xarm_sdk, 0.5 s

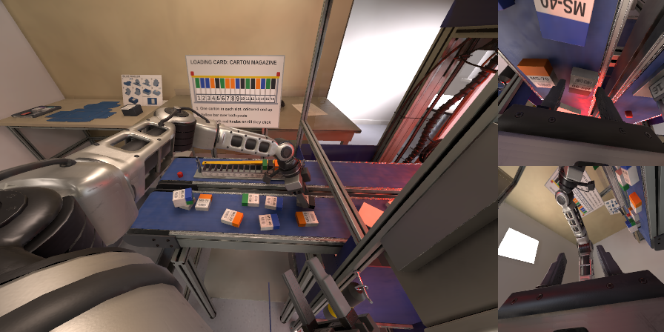R 252 43 1055, 47 84 26, -24 40 -88, 57. L 542 122 929, 18 -47 -87, 93 37 -1, 57. Base. Head 36 38. Camera 110 51 1372, 64 46 -61, 59 -81 0
right.set_servo_cartesian([252.3, 43.4, 1054.5, -73.8, 23.1, -22.6])
right.set_gripper_position(441)
left.set_servo_cartesian([541.7, 121.9, 929.2, -179.7, 30.0, 112.1])
left.set_gripper_position(441)
base.move(0.0, 0.0, 0.0)
head.move(36.0, 37.9)

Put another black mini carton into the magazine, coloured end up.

left.set_servo_cartesian([544.1, 118.5, 917.6, -179.7, 30.0, 112.4])
base.move(-0.2, 0.0, 0.0)
head.move(35.9, 37.9)
